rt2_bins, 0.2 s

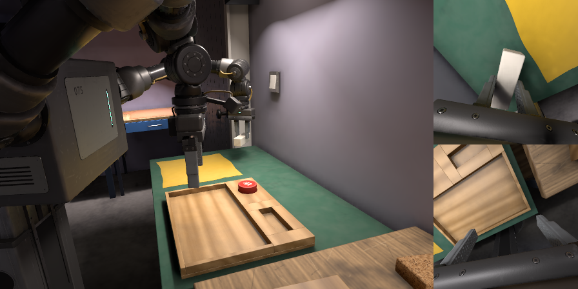R 370 -110 197, 0 0 -100, 0 -100 0, 110. L 523 526 107, 0 1 -100, -88 48 0, 35. Base. Camera 426 -625 393, -2 96 -27, 100 0 -6

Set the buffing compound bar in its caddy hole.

0 128 128 128 128 128 128 0 130 91 128 128 129 141 197 128 128 128
